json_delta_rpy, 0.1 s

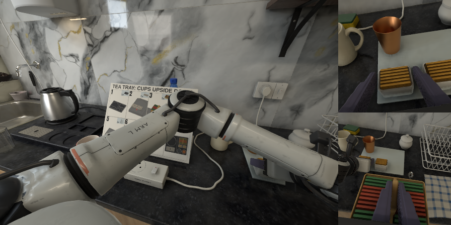R 462 -214 254, 67 38 -64, 49 -87 0, 12. L 606 50 45, 67 38 -64, 49 -87 0, 76. Base. Head 45 26. Camera 135 65 404, 63 64 -43, 71 -70 0

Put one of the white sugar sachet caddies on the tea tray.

{"right": {"grip": 0.00}, "left": {"grip": 0.28}}
